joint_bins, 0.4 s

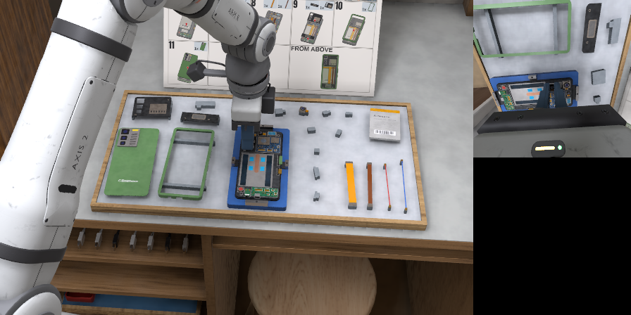R joints 20 40 100 0 40 64, 580 -185 47, 0 0 -100, 99 11 0, 9. Torso joints 535. Base. Camera -281 -346 912, 68 14 -72, 19 -98 -1

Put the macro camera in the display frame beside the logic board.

128 132 127 128 125 128 0 128 128 128 128
